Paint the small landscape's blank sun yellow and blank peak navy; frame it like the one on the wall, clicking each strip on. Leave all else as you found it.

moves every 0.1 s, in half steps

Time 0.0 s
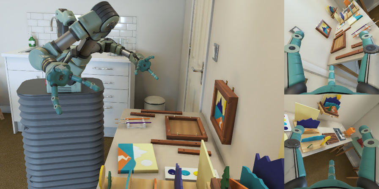C518 R450565449566529431429492430142t500418647i571541647m429541647e464509513 L514591652528507404407527475142t500582647i571459647m429459647e436567736

R498498500 L498498500
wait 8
Rt500501500i499500500m501500500 L496492501t500499500i499501500m501501500
R496496501t500509500i492496500m508496500 L494466501504500499500t500491500i492505500m508505500
R496494501t500512500i490494500m510494500 L493432504510502498500t500488500i490506500m510506500
Rt500511500i491494500m509494500 L489396505516502498500t500489500i490505500m510505500
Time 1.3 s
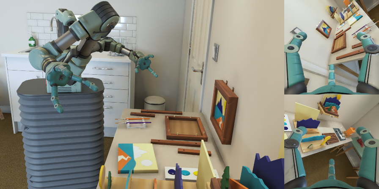C518 R450564449566529431429492430131t500426647i563537647m437537647e464509513 L514586652528509404407528476131t500574647i564463647m436463647e435563736

Rt500508499i491495499m509495499 L487374505520502497500t500492500i491505500m510505500
Rt500506500i491495500m509495500 L485362506522502497500t500494500i490505500m510505500
R498498499t500505500i491495500m509495500 L483360508524504497500t500495500i490506500m509506500
Rt500506500i490494500m510494500 L482360510524504497500t500495500i491506500m509506500
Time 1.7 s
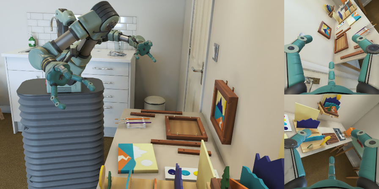C518 R450564449566529431429492430108t500436647i553531647m447531647e464509513 L512564653526520406407532481107t500564647i552470647m448470647e431545734

Rt500507500i490494500m510494500 L480360513524502497500t500493500i490506500m510506500
Rt500508500i490494500m510494500 L477360516526502496500t500492500i490506500m510506500
Rt500508500i490494498m510494498 L471362517530502495500t500491500i490506500m510506500
Rt500508500i490494494m510494494 L466364520534502494500t500492500i490506500m510506500
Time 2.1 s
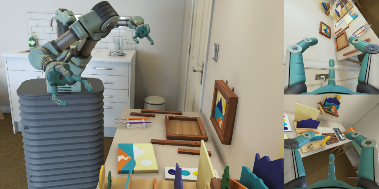C518 R450564449566529431429492430083t500445647i541523646m459523646e465509513 L508541656525535410408536488083t500555647i541477647m459477647e425527727

Rt500508500i490494490m510494490 L458370524537502493500t500492500i489506500m511506500
Rt500508500i489494488m511494488 L449386528540502495500t500492500i490506500m510506500
Rt500512494i490494492m510494492 L442406534544502494500t500489500i495503500m505503500
Rt500512490i491495496m509495496 L437426537546500494500t500488500i496502500m504502500
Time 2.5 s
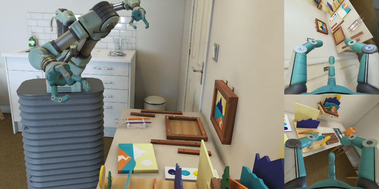C518 R450564449566529431429492430058t500454647i528516635m472516635e465509513 L502522660526552418409541497061t500546647i530483647m470483647e420513718

Rt500512488i498499499m502499499 L433438540548500493500t500488500e468456466
Rt500511491i496498499m504498499 L430444543548500493500t500493498i490506497m510506497e474468475
Rt500509495 L428446545548502493500t500497500i499500500m501500500e478474476
Rt500506498 L427446548548500493500t500498500e477470470
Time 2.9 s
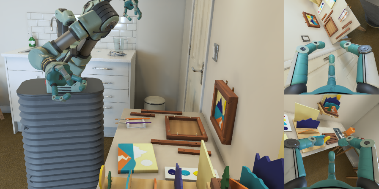C518 R450564449566529431429492430036t500472633i522513633m478513633e465509513 L489511669529573439411544511042t500533646i524486646m476486646e413506713

Rt500501501 L426446546548500495500e476468467
Rt500498501i493496496m507496496 L426448544548500495500i502499500m498499500e475466463
Rt500502500i500499500m500499500 L427450541549500497500e474464457
Ri501501501m499501501 L429462541547500497500e467468463
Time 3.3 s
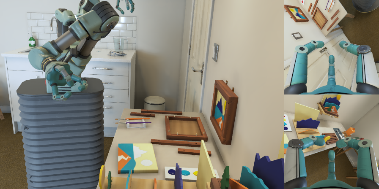C518 R450564449566529431429492430029t500473633i517510631m483510631e465509513 L477502678532587462412542523047t500532647i527484647m473484647e408500707

Ri503502502m497502502 L431480541547502497500e457474473
L437520537547502497500e443498511
L443562536547502497500e446524550
L451600530542502496500e457550580
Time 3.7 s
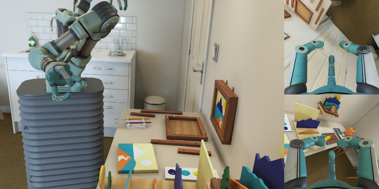C518 R450564449566529431429492430032t500476633i520512633m480512633e465509513 L466504684533594487413535535047t500532647i527484646m473484646e399499707

L461620526536504496500e478568591
L470630519530504497500e498578591
L475632514526502498500e511578582
L479632509522502499500e514574571
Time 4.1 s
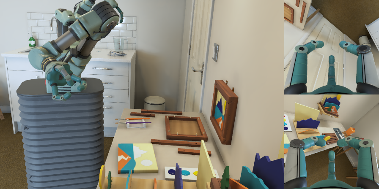C518 R450564449566529431429492430032t500476633i520512633m480512633e465509513 L460526689535593506415529543047t500532647i527484646m473484646e397512723

L481630506520502497500e522574561
L485614506518504498500e521564548
L487592505514502499500
L493554504508502500500
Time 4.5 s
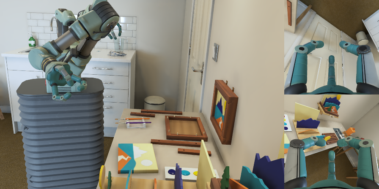C518 R450564449566529431429492430032t500476633i520512633m480512633e465509513 L458547690537592516416525547047t500532647i527484646m473484646e400523732

L494524501
hold
hold
hold
hold
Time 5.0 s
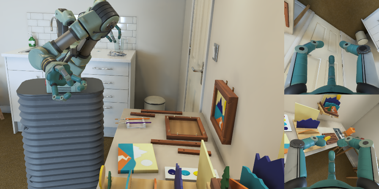C518 R450564449566529431429492430032t500476633i520512633m480512633e465509513 L457550691536591518416524548047t500532647i527484646m473484646e400525733

hold
R496496501
L496496499
hold
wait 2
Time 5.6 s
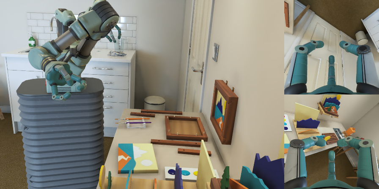C518 R450564449566529431429492430032t500476633i520512633m480512633e465509513 L457550690536591517416524548047t500532647i527484646m473484646e400525733

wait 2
R496498501499500502500
R496498499497500505500
R494496499496498509500
R494496499494498512500
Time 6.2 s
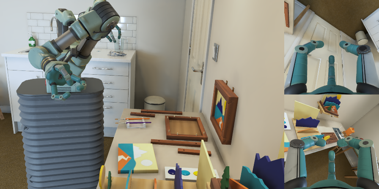C518 R450564449565530430430488429032t500476633i520512633m480512633e465509514 L457550690536591518416524548047t500532647i527484646m473484646e400524733

R494496499493496516500e519512502
R492498500492496520500
R491496498491496523500
R491496498489496525500e528522504 L498498500
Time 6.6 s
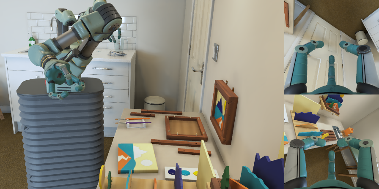C518 R449564449563535430434476429032t500476633i520512633m480512633e468511514 L457550690536591518416524548047t500532647i527484646m473484646e400524733

R489494498488494529500e532526505
R487494499487494534500e536530504
R487494499486492538500e534530504
R487492499487492540500e538532504
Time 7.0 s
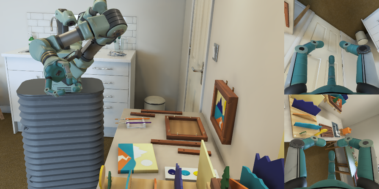C518 R447563449558542430444458429032t500476633i520512633m480512633e473515514 L457550691536591517416524548047t500532647i527484646m473484646e400525733

R487490499485492542500e538534506
R486488501484490547500e540538505
R486488501483490551500e540544505
R484484504484488555500e542548505
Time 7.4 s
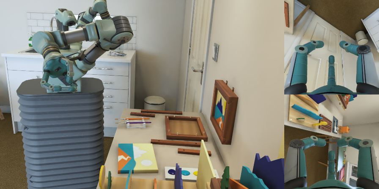C518 R445562449548550428464437431032t500476633i520512633m480512633e479521515 L457550691536591518416524548047t500532647i527484646m473484646e400525733

R486482503484488557500e543550507
R487480505485488561500e541554507
R487478505484486563500e544560504
R487474507485486567500e542564503
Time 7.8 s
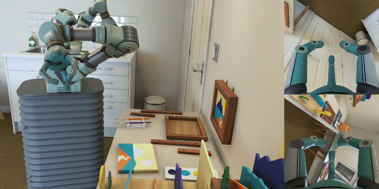C518 R442559449533559426496423436032t500476633i520512633m480512633e486530516 L457550691536591517416524548047t500532647i527484646m473484646e400525733

R488470509486484571500e542568503
R491468512487486575500e538572504
R493466516489486578500e538578504
R496462519490486580500e533580503
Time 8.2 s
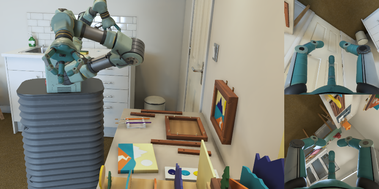C518 R440553452511563423537426444032t500476633i520512633m480512633e493542516 L457550691536591518416524548047t500532647i527484646m473484646e400524733

R501458522493486584500e531584503
R504456526493486586500e527588500
R511454530496488589500e525594500
R516454535496490591500e518596498
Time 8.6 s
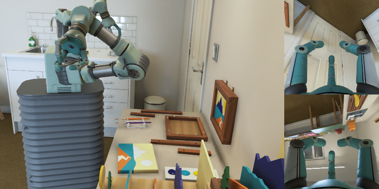C518 R441546456485559421574454451032t500476633i520512633m480512633e498557516 L457550691536591517416524548047t500532647i527484646m473484646e400525733

R524452540499492595500e513600495
R531454544502496596500e506602492
R538454549504498598500e502606491
R546458555504502598500e496604493
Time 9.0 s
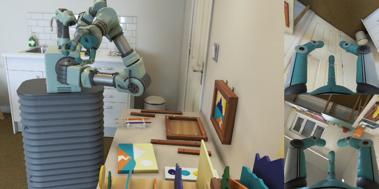C518 R446538464456542420588504453032t500476633i520512633m480512633e499574515 L457550691536591518416524548047t500532647i527484646m473484646e400524733

R553462560505506600500e490608492
R562470566507510601500e480608486
R572476572507514601500e474606485
R576484581507522603500e468602485
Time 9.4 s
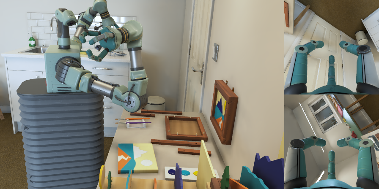C518 R455532475437514424571550450032t500476633i520512633m480512633e496592512 L457550691536591517416524548047t500532647i527484646m473484646e400524733

R576490599508536605500e457602475
R561488630505562601500e450580462
R534482656499586584500e449548448
R513480673491602558500e456514442
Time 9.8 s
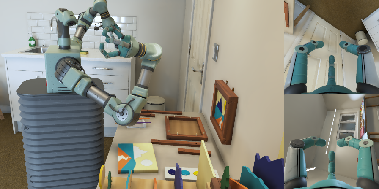C518 R467528500418467454503579438032t500476633i520512633m480512633e488607506 L457550691536591517416524548047t500532647i527484646m473484646e400524733

R507490681485608532500e461488439
R518508685481610515500e463476439
R537534685478610501500e466468442
R561564677473610490500e464464443
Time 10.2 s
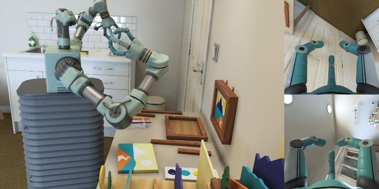C518 R471531534412456517455570445032t500476633i520512633m480512633e482605496 L457550690536591518416524548047t500532647i527484646m473484646e400524733

R585596663467608481500e465460445
R607628644460604470500e463460447
R623662613452598462500e464462453
R635692578444592453500e463460455
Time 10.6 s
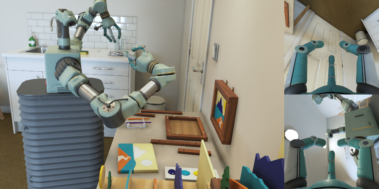C518 R491555561435481573437568462032t500476633i520512633m480512633e475598487 L457550690536591518416524548047t500532647i527484646m473484646e400525733

R641716541437584449500e463458457
R631708517438570455500e474458467
R605654527453552474500e495466487
R570568570481534505500e521476512
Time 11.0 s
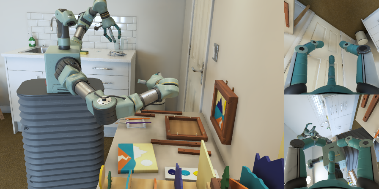C518 R514590567468519593438570464032t500476633i520512633m480512633e470592481 L457550690536591518416524548047t500532647i527484646m473484646e400525733

R537488617506520534500e545482533
R516440642518514553500e558482546
R507422646522510567500e558474548
R504422641517510574500e557470550
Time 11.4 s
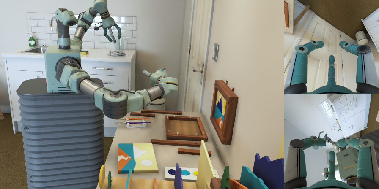C518 R518582590472501596417549475032t500476633i520512633m480512633e479589487 L457550691536591518416524548047t500532647i527484646m473484646e400524733

R504430633510510580500e555462551
R507444626503512583500e551462552
R509460619498512587500e550456554
R510478615490514589500e545450553
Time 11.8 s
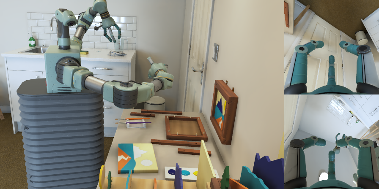C518 R520574612482488598402503482032t500476633i520512633m480512633e488582496 L457550691536591518416524548047t500532647i527484646m473484646e400525733

R513496608485518586500e541442554 Le504500499
R517512599480524572500e535440553
R522520587477528552500e533446554
R526518576476532522500e529450553
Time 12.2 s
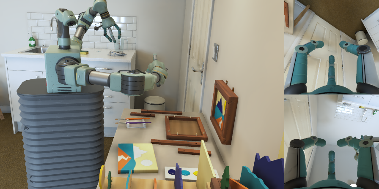C518 R524577629499496600408462498032t500476633i520512633m480512633e494573505 L457550691536591518416524548047t500532647i527484646m473484646e400524733

R527512565475532491500e523458548
R528508557473530465500e521464546
R524504552469526448500
R521504545464520441500e519474547
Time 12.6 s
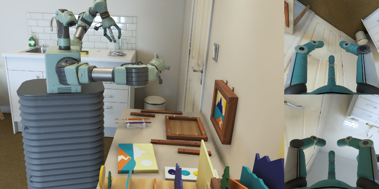C518 R529579640517511598403483519032t500476633i520512633m480512633e498566514 L457550691536591517416524548047t500532647i527484646m473484646e400525733

R513508540461516439500e519482545
R506512534458510442500e516482543
R499516529454504443500e514480544
R493520522450498446500e512480542
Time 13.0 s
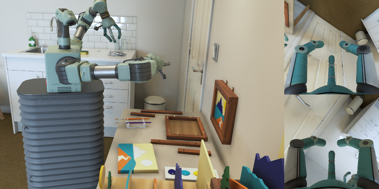C518 R531582646529527592406523523032t500476633i520512633m480512633e501563521 L457550691536591517416524548047t500532647i527484646m473484646e400524733

R486522520449494448500e512482542
R479524515447488451500e510480543
R476524510448484453500e508478541
R472526504446480455500e507482539
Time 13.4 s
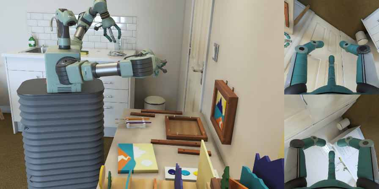C518 R528588648534545583417555504032t500476633i520512633m480512633e503559528 L457550691536591517416524548047t500532647i527484646m473484646e400525733

R467524501447476457500e507484537
R465524500446472461500e507486539
R464524496448470463500e505484538
R463522492449466465500e504486534
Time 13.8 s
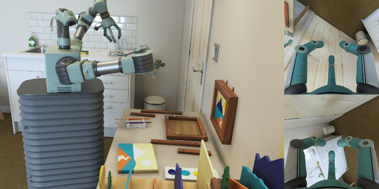C518 R522593648534562571434570471032t500476633i520512633m480512633e504556535 L457550691536591517416524548047t500532647i527484646m473484646e400525733

R462520488451464466500e501482533
R462518486452464470500e502484534
R461516484454464472500e502488534
R463514484455462475500e502490528
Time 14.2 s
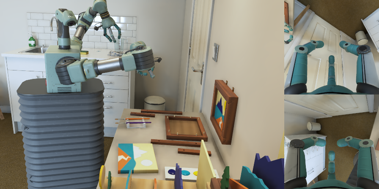C518 R517596645532573560455568442032t500476633i520512633m480512633e504553540 L457550691536591517416524548047t500532647i527484646m473484646e400524733

R465510483458462477500e502492526
R467508483460462478500e500490529
R469506482463464480500e500490527
R471506482465464481500e501492520
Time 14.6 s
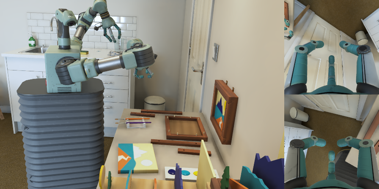C518 R510599642530583547483553417032t500476633i520512633m480512633e504551545 L457550691536591517416524548047t500532647i527484646m473484646e400525733

R473504482468466485500e501494520
R476504483472466486500e500496518
R478502485475468487500e500496516
R478500485475472489500e500496516
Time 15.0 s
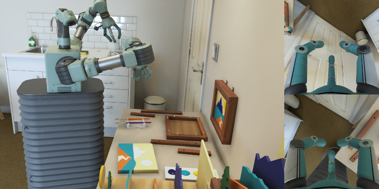C518 R507600639529588538505538408032t500476633i520512633m480512633e504550548 L457550691536591517416524548047t500532647i527484646m473484646e400524733

R480500486477474491500
R483498488479478490500
R487498489484480491500
R487498489486482493500e500498508
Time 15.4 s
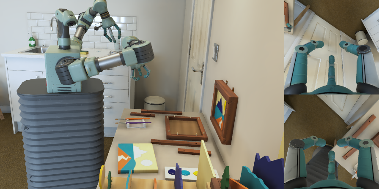C518 R504600637530590531520526405032t500476633i520512633m480512633e503548550 L457550691536591517416524548047t500532647i527484646m473484646e400525733

R491498490489486496500e502506508
R492498492491488498500
R494498493493492497500
hold
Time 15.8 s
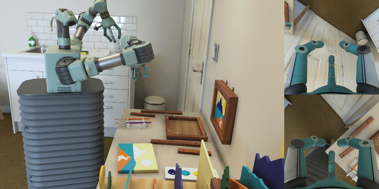C518 R503601636529591528527521406032t500476633i520512633m480512633e503548551 L457550691536591517416524548047t500532647i527484646m473484646e400525733

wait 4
R499496496
hold
hold
R499498496
hold
hold
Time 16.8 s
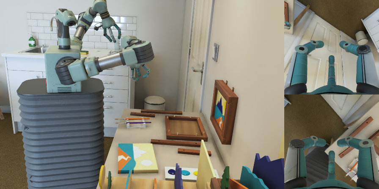C518 R503601636529591528527520406032t500476633i520512633m480512633e503548551 L457550691536591517416524548047t500532647i527484646m473484646e400525733

hold
B500495500
B499483500
B499466500
B498453500
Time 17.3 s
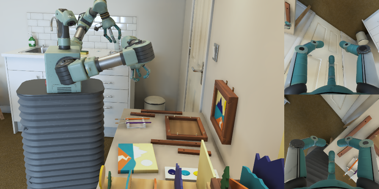C518 R504601631529592527527519406032t500476633i520512633m480512633e504548544 L458551687537592517416525548047t500532647i527484646m473484646e401524727

B498446499
B498446499
B499454500
B499469500
